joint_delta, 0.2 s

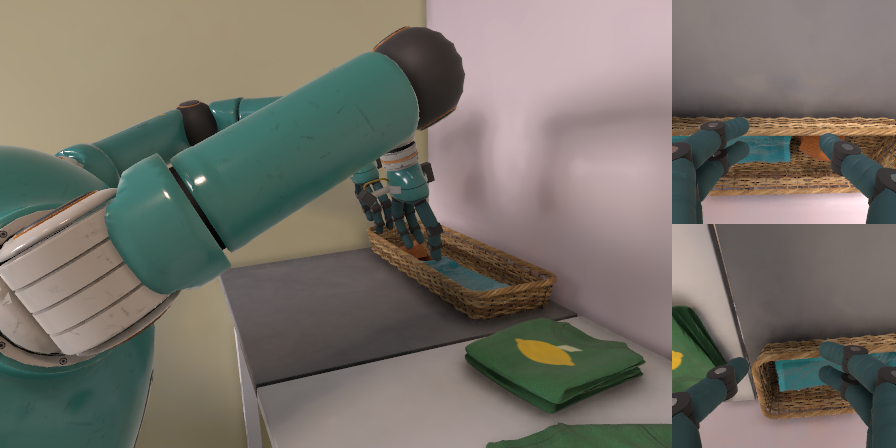R joints 142 41 -101 80 103 -74 -10, 613 -20 928, 28 -3 -96, 25 97 4, 59, tips 0 -39 146, 12 38 146, -12 38 146. L joints 127 61 -86 79 -86 79 121, 665 183 928, 28 -2 -96, 26 96 5, 60, tips 0 39 146, 12 -38 147, -12 -38 147. Torso joints 353. Base. Camera 52 -648 1181, 51 82 -24, 84 -54 -6

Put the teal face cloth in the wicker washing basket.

R503502505507508489501501t500499500i500500500m500500500 L502509502513507511502501t500500500i500499500m500500500 B500500500
